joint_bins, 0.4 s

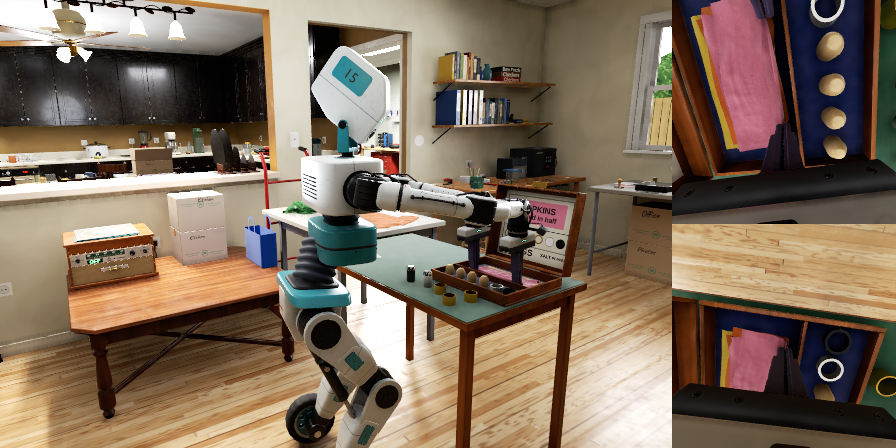R joints 80 28 -88 61 82 -79 -69, 605 -218 38, 7 2 -100, -97 -22 -7, 2. L joints 81 -6 -92 47 -100 81 -23, 562 -34 37, 7 1 -100, -97 -22 -7, 2. Torso joints 282. Base. Camera -454 -1431 578, 31 93 -21, 95 -32 -2

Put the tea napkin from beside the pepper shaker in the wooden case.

128 126 128 125 128 127 127 6 127 127 128 126 129 128 126 6 128 128 128 128
